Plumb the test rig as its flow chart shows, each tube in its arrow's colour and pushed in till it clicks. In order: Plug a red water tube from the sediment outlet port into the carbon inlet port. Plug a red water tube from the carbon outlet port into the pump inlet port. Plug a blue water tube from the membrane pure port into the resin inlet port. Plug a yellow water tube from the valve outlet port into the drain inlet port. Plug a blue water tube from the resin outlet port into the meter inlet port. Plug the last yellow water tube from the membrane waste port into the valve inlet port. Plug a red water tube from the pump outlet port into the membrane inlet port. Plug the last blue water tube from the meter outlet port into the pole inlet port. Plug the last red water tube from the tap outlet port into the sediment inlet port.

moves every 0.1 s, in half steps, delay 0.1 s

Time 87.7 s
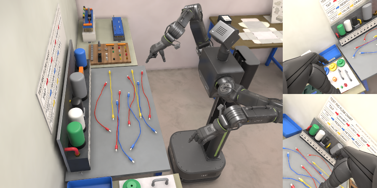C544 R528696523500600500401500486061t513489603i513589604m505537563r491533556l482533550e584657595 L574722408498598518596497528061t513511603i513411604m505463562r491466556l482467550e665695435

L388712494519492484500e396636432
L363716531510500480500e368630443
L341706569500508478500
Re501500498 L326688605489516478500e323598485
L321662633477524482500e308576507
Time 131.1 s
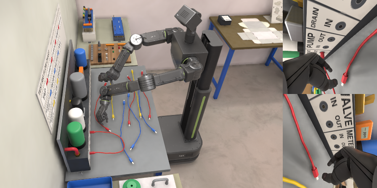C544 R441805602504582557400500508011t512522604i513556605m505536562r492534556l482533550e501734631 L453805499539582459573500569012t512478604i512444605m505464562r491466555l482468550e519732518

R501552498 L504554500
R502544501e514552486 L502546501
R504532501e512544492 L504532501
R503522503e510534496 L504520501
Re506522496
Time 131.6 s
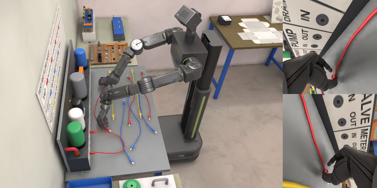C544 R440815601505582557400500508011t512522604i513556605m505536562r492534556l482533550e503743628 L453815499540581458572500569012t512478604i512444605m505464562r491466555l482468550e519741522

hold
hold
hold
Rt501503500i500498500 Lt500498500i500503500
Rt500505500i500495500 Lt501496500i501506500
hold
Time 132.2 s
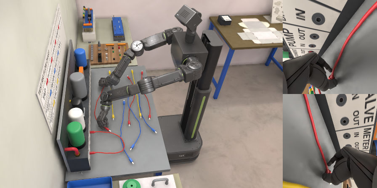C544 R440817601504582557400500508011t512523604i513556605m505536562r492534556l482533550e504745628 L453816499540582458573500569011t512477604i512444606m505464562r491466555l482468550e519742523

R504500501t501505500i501495500 Lt500496500i501507499
Rt501504500i501494500 Lt500496500i501508499
Rt501504500i501493500
Rt500504500i501492499 Lt500496500
Rt500504500i501491499 Lt500496500i501506500
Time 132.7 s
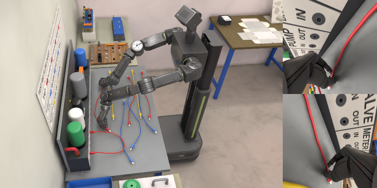C544 R440816601504582557400499508002t513529604i513552607m505536562r492534556l482533550e504745628 L453816499540582458573500569002t513472604i513451606m505464562r491466555l482468550e519742523

Rt500504500i501491499 Lt500496500i501506500
Rt500503499i501493498 Lt500497499i501505498
Rt501513495i503484494m500500498r500500498l500500499 Lt501486496i502515495m500500498r500500498l500499499
Rt502522491i504477490m500500497l500500498 Lt502479492i504523490m500500497l500500498
Rt503525490i505476489r500500497l501500498 Lt503477491i505525489r500500497
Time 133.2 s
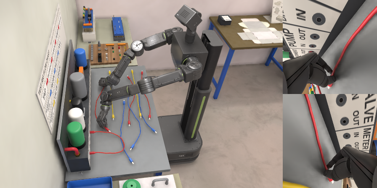C544 R440816601504582557400500508000t512530605i514545606m505536561r492534555l482533549e504745628 L453816499540582458573500569000t512469605i513453606m505463561r491466555l482467549e519742523

Rm500500497l501500498 Lm500500497l501500498
Rm500500497r500500498l501500498 Lm500500497r500500498l501500498
Rr500500498l500500498 Lr500500498
Lm500500497r500500498l500500498
R502494501m500500497r500500498l500500498 L504496501
R503486497 L504486506m500500497r500500498l500500498
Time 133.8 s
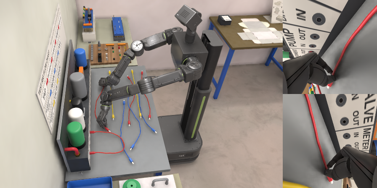C544 R440816601504582557400500508000t512531605i514546606m505537557r492534551l483533546e504745628 L453816499540582458573500569000t513469605i513454606m505463557r492467551l483467546e519742523

R505466493r500500498l500501498 L503468510
R504450489t502518494i503482493m500501498r500500498 L501448513t501483494i503518493m500500498r500499498l500499498
R506448490t501512496i502487495e493462495 L503446514t501489496i502513495m500499498r500499498
R506456491r499501498l500501499e496462490 L503454514
R504472495t501513496 L503472508r500499499l500499499
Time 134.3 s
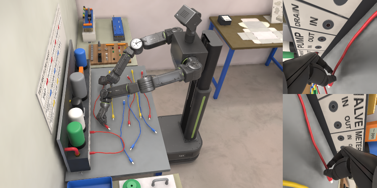C544 R441810599504582557400500508000t512531605i514546606m505537553r492534549l482534544e503741629 L453810501540582458573500569000t513469605i514454606m505463553r492466549l482466544e519736520

Lt501488496
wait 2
L503496503
Lr500499499l500499500
hold
R502496501
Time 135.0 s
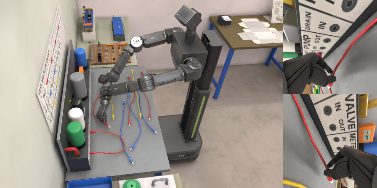C544 R441807599504582557400500508000t512532605i513547606m505538553r491535548l482534543e502737628 L453807502540582458573500569000t513469605i513453606m505462552r492465547l482465543e519734519

R504488500500496500500 L503488503500504500500
R507474494500492500500 L504474506500510500500
R511452489500482500500 L508450512500522500500
R516432483499474497500e489434522 L513432516500532500500
R519422480500468496500 L515420521501540498500t501487496i502514495
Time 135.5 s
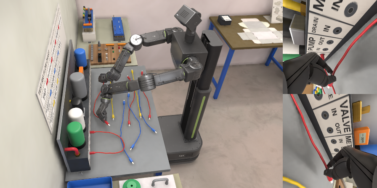C544 R441802597501582557400500501000t512532605i513547606m505538553r491535548l482534543e501734630 L453802503536581455578500563000t513469605i513453606m505462552r492464547l482465543e519730517

R520420476500464494500t502514495i503484494r500501499e496420520 L515420521502544494500t501485495i503516494
R520426476502462490500t502516494i503482493l500501500 L514426523504546491500t502483494i504519493
R519434473503462488500t502512496i503486495 L514434523504546489500t502481493i504521491
R519444473503462486500 L514442523504546489500t502479492i504522490
R519450473503462488500r500501500 L514448523503546488500t503475490i505524489
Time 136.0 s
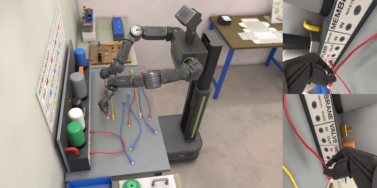C544 R445786591490582557403506474000t514532605i517547607m505538553r491536547l482535543e500718636 L456786507524581447594495534000t513470605i514454606m505462552r492464547l482465543e526715505

R519458475503462488500 L514458523503546488500t502479492i504521491
R519466475503462488500 L514466523503546488500t501485495i503515494
R519474473504460489500 L514474523502546490500t501487496i502514495
R519480473504460491500 L514480523500546489500
R519488473503460493500 L514486523499548491500e527506466
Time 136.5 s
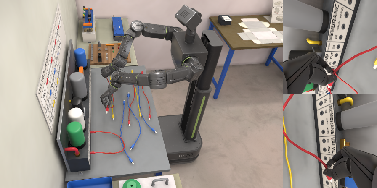C544 R448779585481581555416515448000t514532605i516547607m505538553r491536547l482535543e501712640 L458779511511580442599486500000t513469605i514453606m505462552r492464547l482465543e532708498

R519492473502462494500 L515492521500548494500e527510466
R519496475502462494500 L515496521500548496500
R519498473501462496500 L515498521499548497500
R520498476499460497500 L514498523501548498500
R520498476499460497500 L516498524501548498500
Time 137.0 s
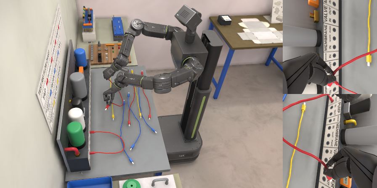C544 R451778579469581550434519427000t514532605i516547607m505538553r491536547l482535543e501710642 L460778516493580440592482466000t512469605i513453606m505462552r492464547l482465543e538709491

R520500476498460499500 L515498521502546501500e531518467
R520500476496462500500 L516498519503546503500e530520469
R520498476493462501500 L516498519504546506500t502486495i503516494e532518470
R520498478490462503500 L516498519506546507500
R517498479488462502500 L516498519508546507500t501487496i502515495
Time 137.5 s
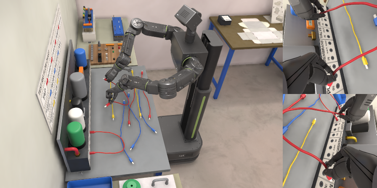C544 R455778573456582537458517411000t514532605i516547607m505538553r491536547l482535543e501711646 L462778520472580447575484436000t512469605i513453606m505462552r492464547l482465543e545711484

R517498479486462503500 L514498519510546508500t501486495i502516494
R517498479486462503500 L515498517511546509500t501484494i503518493
R519500480487464501500 L515500517512546507500t502486495i503515494e528518479
R517500479487464501500 L513500516510544506500t502484494i503517493e525516482
R516500481487468501500 L511500515510540506500t501482493i502520492e519518486
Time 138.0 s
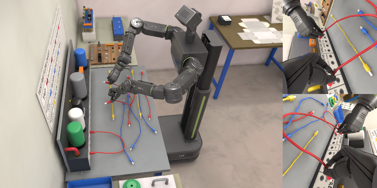C544 R458778567448584516484508402000t514532605i516547607m505538553r491536547l482535543e500713651 L465778524453582466550493414000t513469605i515453607m505462552r492464547l482465543e552713479

R512500486489474500500 L508498512509530506500t501480492i502522490e513518490
R509500493492482499500 L507498509506522502500t500486495i500516494
R505500498 Lt500487496i500514495
L502498505502506501500
hold
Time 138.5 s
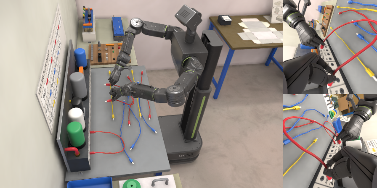C544 R460778564446584502499502400000t514532605i516547607m505538553r491536547l482535543e500714654 L465778526446582479534498406000t513469605i514454606m505462552r492464547l482465543e555716477

L503500503
hold
hold
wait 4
B500503500
B501510500
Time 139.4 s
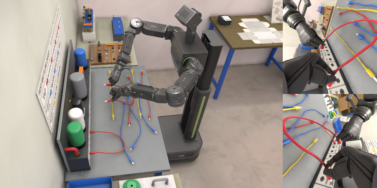C544 R460778564446584502499502400000t514532605i516547607m505538553r491536547l482535543e500714654 L465778526446582480533499406000t512469605i513454606m505462552r492464547l482465543e555717476

B503521500
L501500496 B505531500
B507541500
B508548500
B508554500
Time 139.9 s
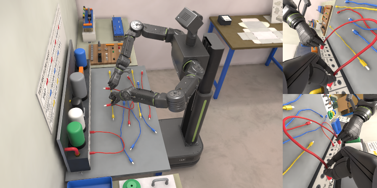C544 R460778551446584502499502400000t514532605i516547607m505538553r491536547l482535543e500714641 L465778514446582480533499406000t512469605i513454606m505462552r492464547l482465543e555717463

B508557500
B509558499
B509558499
B509555500
B508550500
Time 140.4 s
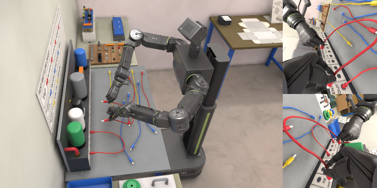C544 R460778519446584502499502400000t514532605i516547607m505538553r491536547l482535543e500714610 L465778482446582480533499406000t512469605i513454606m505462552r492464547l482465543e555717432

B507543500
B505535500
B503525500
B502514500
L503498508
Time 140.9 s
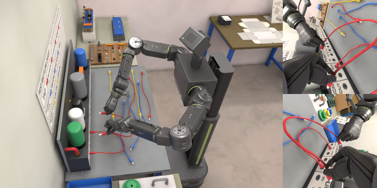C544 R459778497446584502499502400000t514532605i516547607m505538553r491536547l482535543e500714588 L465778459446582480533499406000t512469605i513454606m505462552r492464547l482465543e554716410

hold
hold
hold
hold
hold
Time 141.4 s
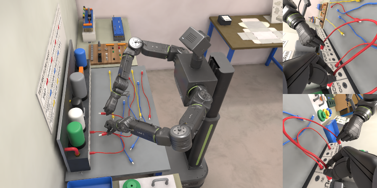C544 R459778497446584502499502400000t514532605i516547607m505538553r491536547l482535543e500714586 L465778459446582480533499406000t512469605i513454606m505462552r492464547l482465543e555717409

hold
hold
R499508504500498500500 L499508504500502500500
R493522501499494502500 L494522500501506498500
R484548498499490502500 L484546498500512496500
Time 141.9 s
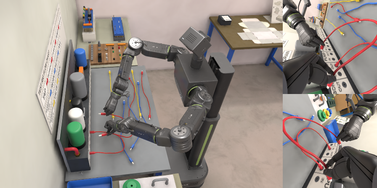C544 R459778496446584502499502400000t514532605i516547607m505538553r491536547l482535543e500714586 L465778459446582480533499406000t512469605i513454606m505462552r492464547l482465543e554717409

R473568498499484504500 L475566497500518496500
R467584497499482504500 L467582495500522494500
R464588498499480504500t500513495i500484494 L465588495500524494500t502485495i503515494
R467584497498480506500t500515494i500482493e496548466 L465584495500522494500t502483494i503517493
R467570497498484506500t501517494i501480492e500560472 L470570494501520496500t502481493i503519492
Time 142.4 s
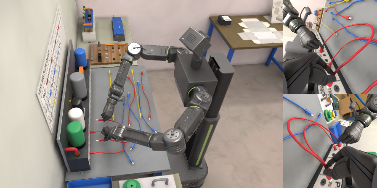C544 R453793495445584496510502401000t514532605i516547607m505538553r491536547l482535543e499723582 L459792458448584487521498402000t513469605i514454606m505462552r492464547l482465543e548728412

R470546499498490506500t501520492i501478490e502562486 L471548497t501480492i501522490
R474524500499494502500t502522491i502477489 L475526498500508500500t502478491i503524489
R482512501t503524490i504475488 L481510499t502480492i504522491
R488504502t502521492i503478490 L487502499t502487495i503516494
Rt502518493i503480492 Lt501488496i502515495
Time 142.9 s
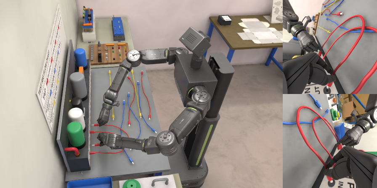C544 R447803494444583491518501402000t512532605i514546606m505538553r491536547l482535543e499733579 L453803457449586493511498401000t512468605i513453606m505462552r492464547l482465543e542738417

R499498502t501512496i501486495m500500499l500500499 Lt501487496
R502498501i501486495
Ri502486495 L501496503
hold
hold
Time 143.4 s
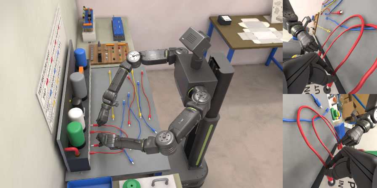C544 R445803494444582491518501402000t512532605i513547606m505538552r491536547l481535542e499734578 L452803457449585493511498401000t512469605i513454606m505462552r492464547l482465543e542739418

hold
R504498501500498500500 L499498502
R502498501501496498500
R502498501502494494500 L497498501
R499500502500494494500 L496498500
R497500501500494496500 L493498501
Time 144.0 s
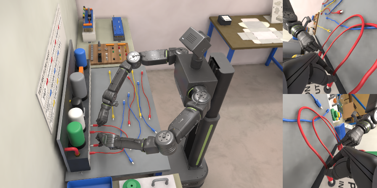C544 R445803494445583490520502402000t512532605i513547606m505538552r491536547l481535542e499736578 L451803457449585493511498401000t512469605i513454606m505462552r492464547l482465543e541739418

R493500501 L491498501
R491498501 L489498500
R491498501 L489498500
R496498500
R497498501
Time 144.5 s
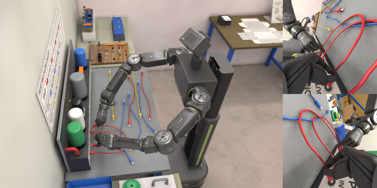C544 R444803493447584489523501403000t512532605i513547606m505538552r491536547l481535542e500740578 L449803456449585493511498401000t512469605i513454606m505462552r492464547l482465543e540740420

Rt502513495i503484494 Lt502484494i503516494
Rt502516494i503482493 Lt502482494i503518493
Rt502518493i503480492 Lt502480492i504520491
Rt501516494i501483493 Lt502478491i504523490
Rt500512496i500486495 Lt502476490i503525488
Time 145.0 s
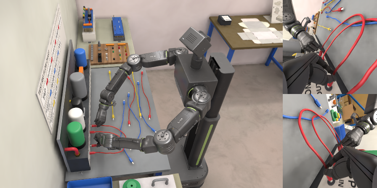C544 R443803493447584489523501403000t514532605i516546607m505538552r491536547l481535542e500740577 L448803456449585493511498401000t513469605i515454606m505462552r492464547l482465543e539740420

Li505526488
hold
Rt500513496
R499498502t500516494i500483493 L497498501
R491498501t501518493i501481492 L489500500
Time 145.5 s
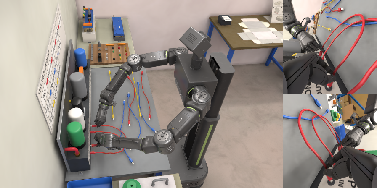C544 R443803493447584489523501403000t513532605i516546607m505538552r491536547l481535542e500740577 L449803456449585493511498401000t512468605i513454606m505462552r492464547l482465543e539740420

R484498502t501520492i501478490 L484500498
R480500503t502522491i503476489 L482502497
R481500503t503519493i504478491 L482500497t503478491i505524490
R480502503t502521491i503476489 L480500496t503476489i505526488
R477502504t503523490i504474488 L477502497
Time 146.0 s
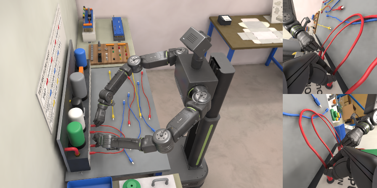C544 R441803493448584489523501403000t512532605i514547606m505538552r491536547l481535542e500742575 L447803455449586493511498401000t512469605i513454606m505462552r492464547l482465543e538741422

R477504504t503524490i504475488 L478504495i505525488
R475502507 L478502491
R472504510 L477504488
R473506513 L476504486
R474506511
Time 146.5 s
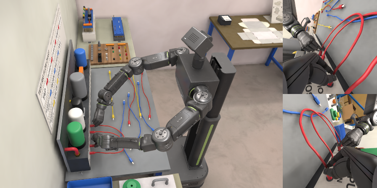C544 R439803493448584488524501403000t514534605i514548607m505538552r491536547l481535542e501744573 L445803455449586493510498401000t515468605i514453607m505462552r492464547l482465543e536742425

R479506509 L482504491e493494506
R488504504 L491504496
R497502501 L499502502
R507500499 L507500505
R514498497 L511498509
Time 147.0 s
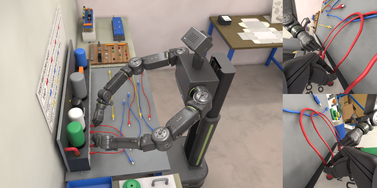C544 R439803494448584488524501403000t516536604i514551607m505538552r491536547l481535542e501744574 L445803455449586493510498401000t516466604i514451607m505462552r492464547l482465543e536741425

R514498497 L511498509
Re499488504
hold
hold
hold
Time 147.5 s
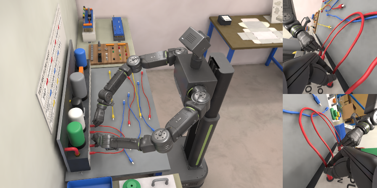C544 R440803493447584489523501403000t514535605i513549607m505538552r491536547l481535542e500741576 L445803455448585493511498401000t515467605i513452607m505462552r492464547l482465543e537740422

R506496502 L504496501
hold
L506496502
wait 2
Rt501519492i505474489m500500501l500500501 Lt501480491i505525489m500500501
Rt500508496i503485494m500499504r500498502l501499503 Lt499491496i502513495m500501504r500501502l500500502
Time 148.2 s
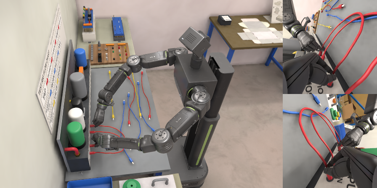C544 R440803493447584489523501403000t514535605i513549607m505538552r491536547l481535542e500741576 L445803455448585493511498401000t514467605i513452607m505462552r492464547l482465543e538740422

Rt499494499i501500498m500499508r500498506l500499504 Lt498504499i500498498m500499506r500501505l501503504
Rt499489500i499509500m500499506r500498507l501498506 Lt498510500i499492499m500501508r500502508l501502506
Rt499489500i499509499 Lt499510500i499490499
Rt499491500i498508499m500500502r500500504 Ll500500503
Rt500496500i500502499m500500502r500500502 Lt500503500i500497500m500500502
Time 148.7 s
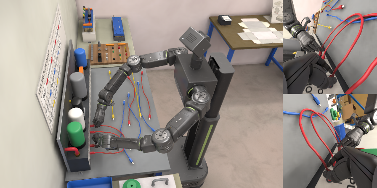C544 R441803493447584489523501403007t513526604i513555606m505536559r492534554l482533548e500741576 L446803455448585493511498401007t512475604i513447605m505463561r492466554l482467548e538740422

Rt500499500l500500501 Ll500500501
Rt500501500i500499500m500500502 L503498503
R507494503 L507494505
R512488503 L511486504
R517476505500502500500 L517476505500498500500
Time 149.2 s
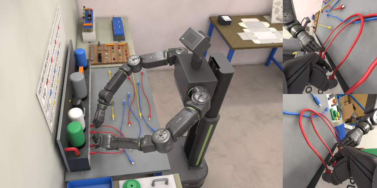C544 R441803493447584489523501403011t513522604i513557605m505536562r492534556l482533550e500741576 L446803455449585493511498401012t512478604i513443605m506463562r492466555l482467550e538740422

R520464508502504501500 L521466502498494499500
R524458514504510501500 L524458499496488500500
R525460523508518501500 L526460495492480499500
R523470533511526500500 L527468492488470497500
R520480541513530501500e500430506 L524478488486464497500e504426495
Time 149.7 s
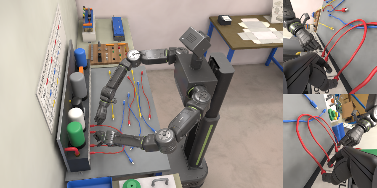C544 R444797495446584493518504402011t513523604i513557605m505536562r492534556l482533550e499731579 L450796455449585487517496402012t512478604i513443605m506463562r492466555l482467550e541733417

R519488544513534501500e501456509 L523488486486460497500e497424503
R518494546513536501500 L523492486486458497500e492434510
R516496545513538501500 L523496486489456496500e494454509
R514496545511538500500 L521498485489456496500e499486502
R515496543511538500500 L520498482491454496500e503504497
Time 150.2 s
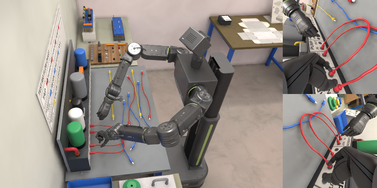C544 R448794505447583514494513401011t513523604i513556605m505536562r492534556l482533550e499721582 L455794451458584466544485411012t512478604i513443605m506463562r492466555l482467550e542719417

R514498545509538499500 L521498480493454497500
R514498545506538500500 L521496480494454500500
R514498546504538501500 L521498480496454500500
R515498549501538503500 L519496480499454504500
R515500549497538503500 L519498480500454506500
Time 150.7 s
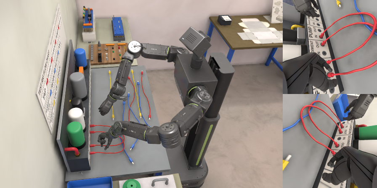C544 R451794514453582533467518407011t513523604i513556605m505536562r492534556l482533550e499719585 L460794446474583450570480431012t512478604i513443605m506463562r492466555l482467550e543720416

R515500547494538504500 L521498480503454510500
R515502547491538505500e502506522 L521500480503454510500
R514504546491538507500e503508525 L521502480504456512500
R514506546490538509500e503512525 L522506479503456514500
R514510546489538511500e503514520 L521510480503456514500
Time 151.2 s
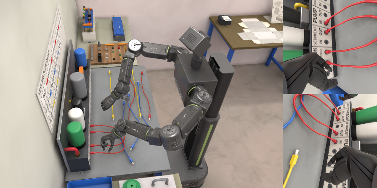C544 R454794524461582541442513420011t513523604i513556605m505536562r492534556l482533550e500720591 L464794441487582445590486458012t512478604i513443605m506463562r492466555l482467550e545723414

R514512546491536511500e501518518 L521510480503456514500e499514504
R514512546494536510500e501512513 L521510480502456512500e490512503
R514508546495536507500e500504504 L521508480500456511500e486504507
R514504545498536506500 L520506482499460508500e485504511
R513502538498530506500 L517502483498464506500e485500511
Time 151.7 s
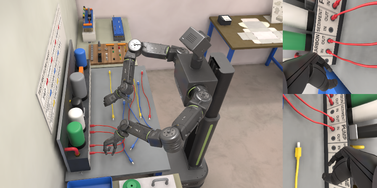C544 R456796534467583546422504438011t513523604i513556605m505536562r492534556l482533550e500723595 L468796436498583444599496489012t512478604i513443605m506463562r492466555l482467550e545726414

R510500530499522504500 L512498487499474504500
R505500519499514502500 L507498492499482502500
L505498498
hold
hold
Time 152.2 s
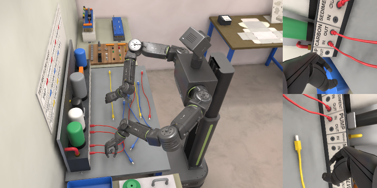C544 R458797540473582550413501451011t513523604i513556605m505536562r492534556l482533550e500723596 L471797434506582444600498508012t512478604i513443605m506463562r492466555l482467550e544726415

hold
hold
hold
L500498500
hold
hold
L501498503
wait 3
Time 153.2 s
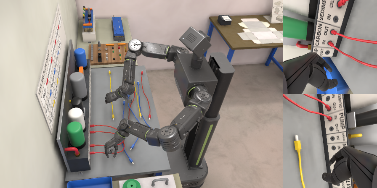C544 R458797540473582550413501451011t513523604i513556605m505536562r492534556l482533550e500723596 L471797433506582444600498508012t512478604i513443605m506463562r492466555l482467550e543726415

B494499500
B482497500
B468495500
B455494500
B447493500
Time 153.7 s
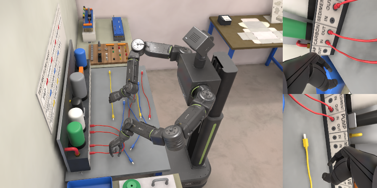C544 R467797543473582550413501451011t513523604i513556605m505536562r492534556l482533550e507723598 L479797436506583444600498508012t512478604i513443605m506463562r492466555l482467550e551726417

B442492500
B442491500
B445492500
B452493500
B462495500
